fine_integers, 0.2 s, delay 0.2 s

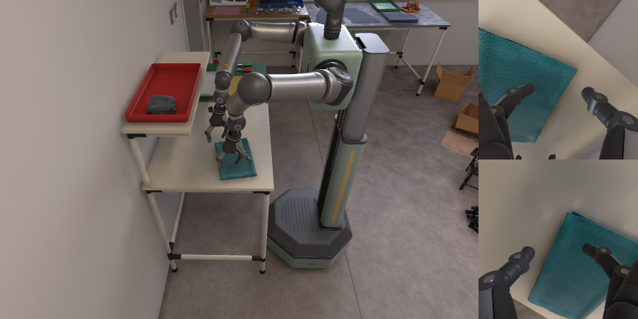R 545 15 80, 17 3 -99, -77 -62 -15, 65, tips 0 -42 145, 23 103 129, 0 41 146, -23 103 129. L 470 214 81, 18 2 -98, 84 52 16, 65, tips 0 42 145, 23 -103 129, 0 -41 147, -23 -102 129. Base. Camera 367 1243 1039, 4 -74 -67, -100 -3 -2
54527,1548,7976,-27389,13138,-2113,6474,0,-4183,14490,2303,10258,12885,0,4061,14637,-2303,10250,12933,47032,21374,8100,14618,26082,1510,6467,0,4173,14474,2303,-10261,12922,0,-4064,14676,-2303,-10223,12929,0,0,0

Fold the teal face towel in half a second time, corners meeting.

52345,5778,8097,-30826,2701,-2373,6584,0,-4280,14488,2303,10268,12874,0,4130,14637,-2303,10297,12912,41282,20105,8653,6823,28713,695,6579,0,4270,14472,2303,-10185,12906,0,-4133,14676,-2303,-10231,12920,-7,11,3
